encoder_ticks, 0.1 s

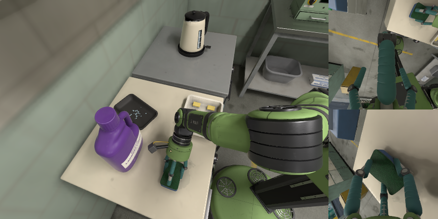R joints 120 -8 136 117 104 73 -119, 474 -284 24, 46 43 -78, 31 -90 -32, 57. L joints 135 -8 -116 50 -37 98 -129, 474 -54 303, 0 0 -100, 0 -100 0, 102. Torso joints 663. Camera 536 -174 622, -23 -53 -82, -90 43 -3
3412,1957,3599,3381,3226,2883,696,57,3581,1957,724,2614,1629,3165,579,102,663

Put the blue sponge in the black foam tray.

3398,1972,3590,3342,3218,2885,715,55,3579,1955,723,2610,1629,3166,578,102,663
